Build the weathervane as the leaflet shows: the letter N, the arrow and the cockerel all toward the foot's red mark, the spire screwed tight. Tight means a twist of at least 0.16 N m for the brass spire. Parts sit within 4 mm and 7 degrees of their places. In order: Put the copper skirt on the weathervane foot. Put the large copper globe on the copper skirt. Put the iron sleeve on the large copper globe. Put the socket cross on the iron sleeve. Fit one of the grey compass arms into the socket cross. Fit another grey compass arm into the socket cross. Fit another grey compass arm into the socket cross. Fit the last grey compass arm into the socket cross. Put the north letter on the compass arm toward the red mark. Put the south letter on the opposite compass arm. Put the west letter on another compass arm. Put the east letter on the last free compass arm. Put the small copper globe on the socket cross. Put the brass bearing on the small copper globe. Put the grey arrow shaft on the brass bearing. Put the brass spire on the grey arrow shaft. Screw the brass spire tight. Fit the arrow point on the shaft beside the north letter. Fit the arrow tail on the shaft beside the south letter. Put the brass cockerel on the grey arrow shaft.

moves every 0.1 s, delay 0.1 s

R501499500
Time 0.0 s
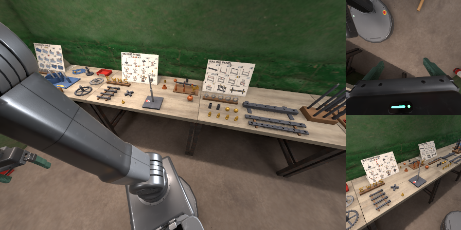C548 R366613284500600500409500458110e446507279 E476547

B502500496
B508499487
B515497474
B523496462
B530495451
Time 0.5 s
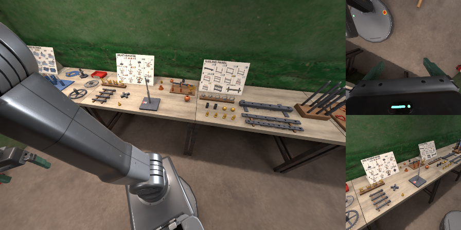C547 R366613284500600500409500458110e446507278 E476547

B535493441
B539492433
B542491428
B543490426
R501500501 B543490425
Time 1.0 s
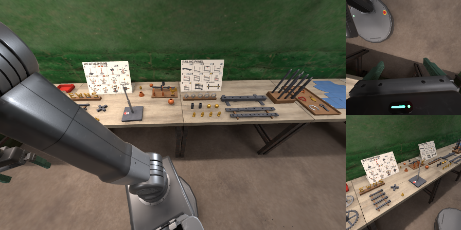C548 R366613284500600500409500458110e446507276 E476547

B543491427
B540492432
B536493438
B531494446
B526495457
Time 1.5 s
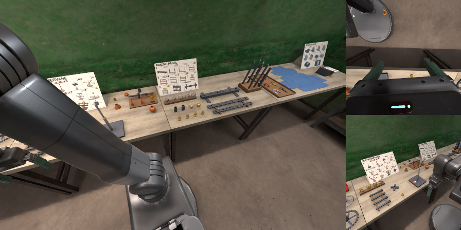C548 R366613284500600500409500458110e446507276 E476547

B519496469
B511498481
hold
hold
hold
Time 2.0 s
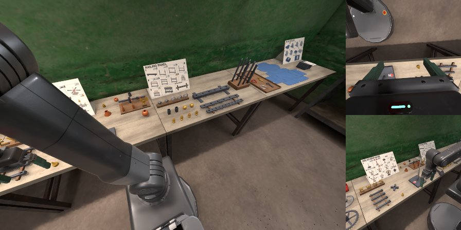C548 R366613284500600500409500458110e446507279 E476547

hold
hold
E504499
E524493
E554483
E584474
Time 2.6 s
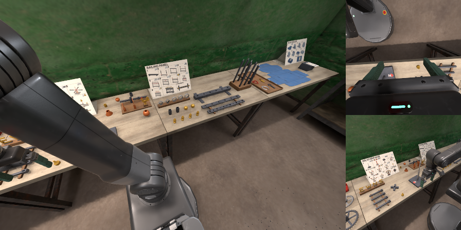C547 R368613287500600500408500461110e447507280 E477547

E600469
E595470
E571477
hold
hold
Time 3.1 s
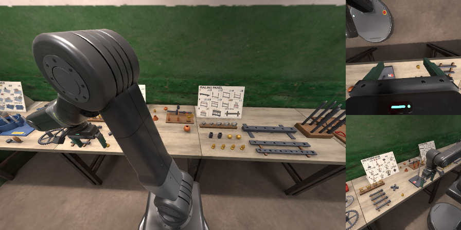C539 R407616339500600500400500506110e475510297 E504539

hold
hold
hold
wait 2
R504499505498502500460
R507498511496506501460
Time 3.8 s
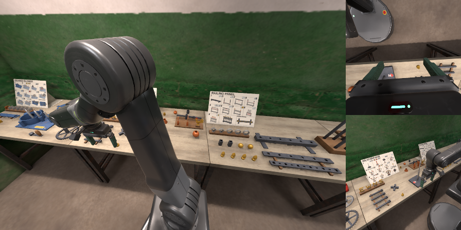C538 R414617344500600500401500512110e479511298 E507538

R513496522493511502460
R518493531490515503460
R522492540487518504470
R524491545486521505500
R524491547486522507500
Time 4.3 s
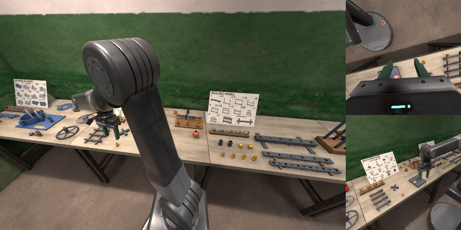C538 R421614358494599485406500534057e480512307 E507538

R524490547487522508500
R524490547487522509500
R523490548488522510500
R523490549489522511500
R523490549491522512500
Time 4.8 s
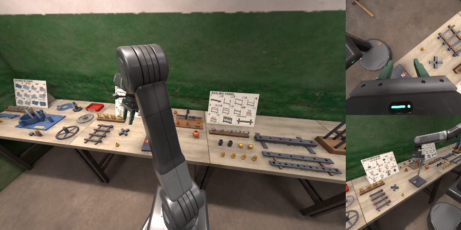C538 R433609384469589468429500570057e484516325 E507538

R523490549492522513500
R523492548493521513500
R524498547495518511500
R525505544496515509500
R525513541497511508500
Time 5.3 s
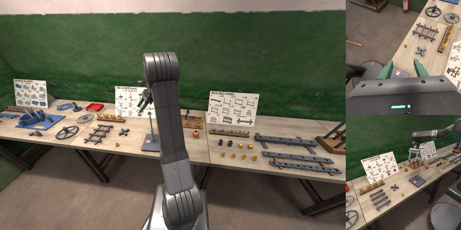C538 R446605411438574474461500592057e493523342 E507538

R526519538499508506500
R527527535500505503500
R528532533500503501500
R528536532
R528537531
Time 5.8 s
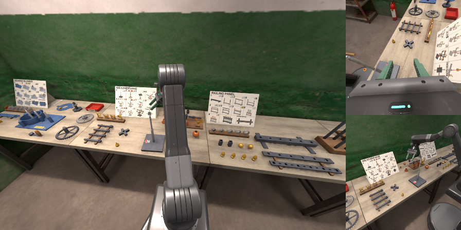C538 R460618433428567480474501597057e500536360 E507538

R528537531
R528536531
R526534529
R524532527
R521527523
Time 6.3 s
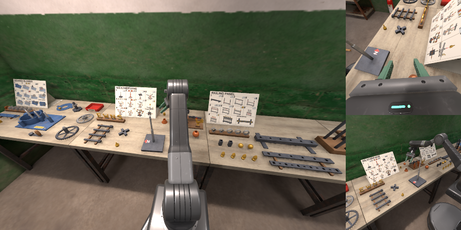C538 R475638450428567480474501597057e507557377 E507538

R518523518
R513516513
R509511509
R504505505
R502502501
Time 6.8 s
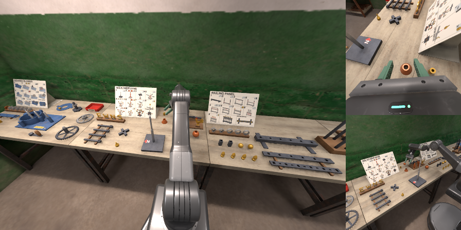C538 R484649460428567481474500597057e512574385 E507538

hold
R500499499
hold
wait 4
R500498498
hold
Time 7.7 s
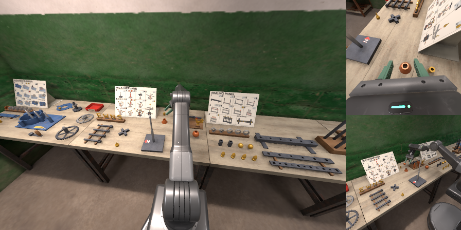C538 R484650460428567481474500597057e512575385 E507538

hold
hold
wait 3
R500502499
R499505499
R497510499
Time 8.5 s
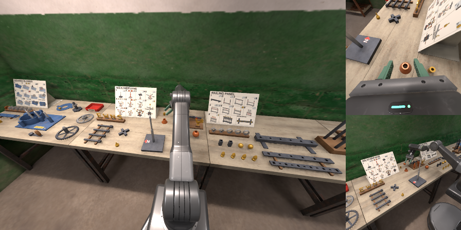C538 R484651460428567481474500597057e512575385 E507538

R496515498
R495520498
R494522499
R494523499
R494522499
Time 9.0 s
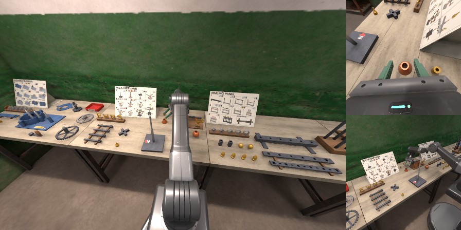C538 R481661460428567481474500597057e511579387 E507538

R495521498
R495519498
R497514499
R498507499501500501500
R499502499
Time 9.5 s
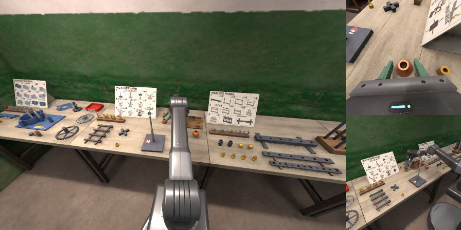C538 R479671460428567481474500597057e509586389 E507538

R500500499500500500500
hold
R500499499500500500460
R500499499500500500460
R500499499500500500460
R500499499500500500467
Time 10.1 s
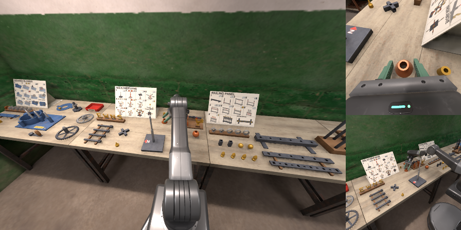C538 R478671460428567481474500597047e509586389 E507538

hold
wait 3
R500497499
R500494499
R501488499
R501482497
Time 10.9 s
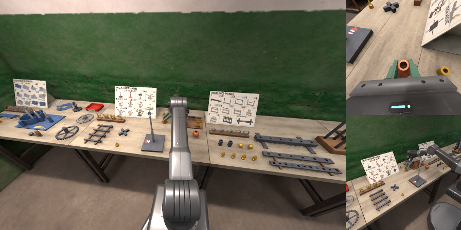C538 R478671460428567481474500597029e509585389 E507538

R500474491500499500500
R499469484500498500500
R499463475500497500500
R498459466500496500500
R498457462500496500500
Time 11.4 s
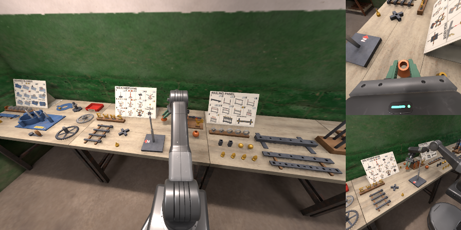C538 R478657453428567479472500596029e509571384 E507538

R498457461500496500500
R498456461500496500500
R498456461499496500500
R498457462499496500500
R498457462500495501500
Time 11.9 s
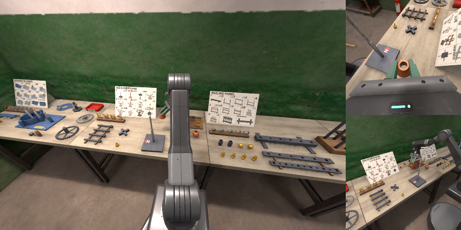C538 R477633433430567475466499594029e508544368 E507538

R498456461500495501500
R498457461499496500500
R498459464500496500500
R499462467500496500500
R499467471499497500500
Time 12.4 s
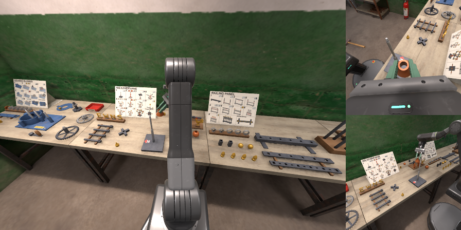C538 R476613414432567470460499591029e507526348 E507538

R499473476499498500500
R499481482500498500500
R499487487
R500492493
R500495497
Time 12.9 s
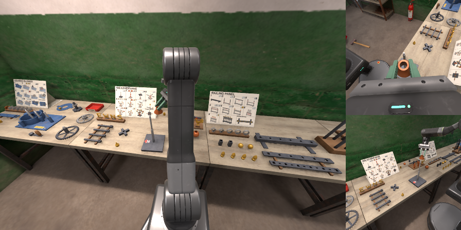C538 R475598401433567467455500589029e507518336 E507538

hold
hold
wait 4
R498499497
R494500496
R488500494
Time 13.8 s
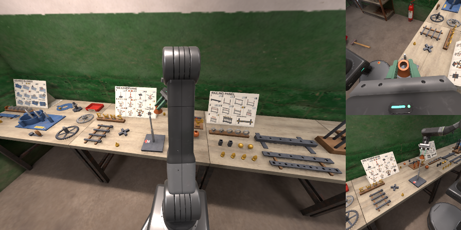C538 R475597400433567467455500589029e506518335 E507538

R483500493
R479501491
R478502490
R481505491
R487510494
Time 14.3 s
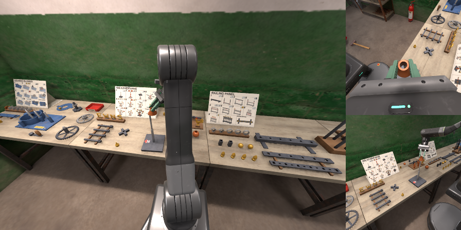C538 R465598396433567467455500589029e503516332 E507538

R494518497
R499526498
R501534499
R501540499
R501542499
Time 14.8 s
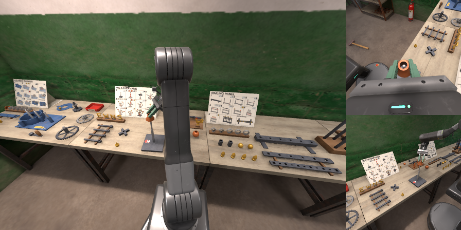C538 R462610395433567467455500589029e501519336 E507538

R500541499
R500536499
R501530499
R501524499
R501523499
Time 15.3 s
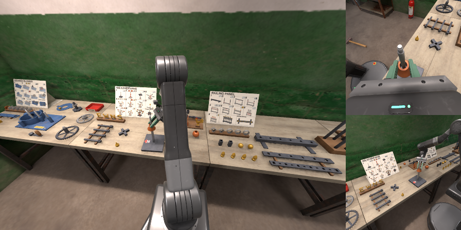C538 R462630395433566467455500589029e500526347 E507538

R500529499
R500536499
R500540499
R499540498
R499537498
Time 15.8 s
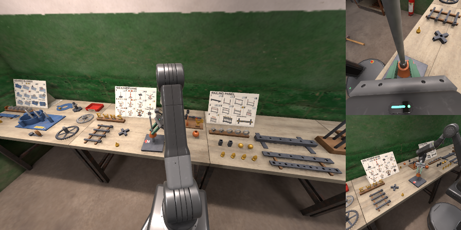C538 R462649395433567467455500589028e498535358 E507538

R499533498
R499526499
R499518499
R499509498
R500504498
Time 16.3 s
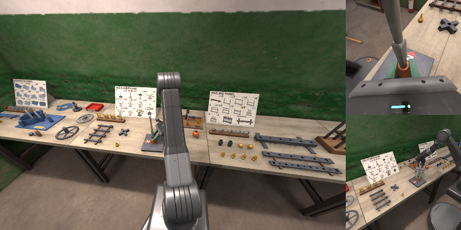C538 R462666395433567467455500589028e497545367 E507538

hold
hold
R500499499500500500500
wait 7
R500499499500500500519
hold
hold
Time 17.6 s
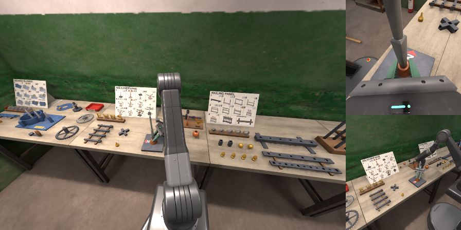C538 R462666395433567467455499590028e497545368 E507538

hold
hold
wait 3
R503498500
R506495502500499500500
R512490504500498500500
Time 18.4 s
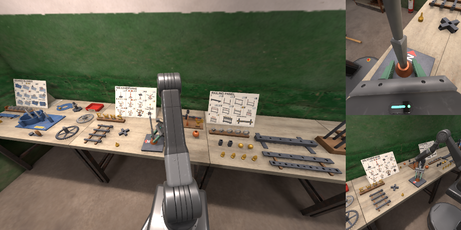C538 R462666395433567467455499590047e497545368 E507538

R518486506500496499535
R525488506500488500500
R529494505500479500500
R531498504500474500500
R532499503500471500500
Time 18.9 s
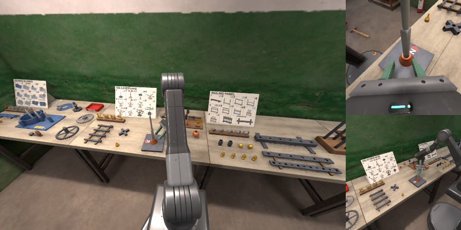C538 R473661399440567455440499580055e501546369 E507538

R533500503500470500500
R533500503500470499500
R533500504500470499500
R533500505500470500500
R534500505500470500500
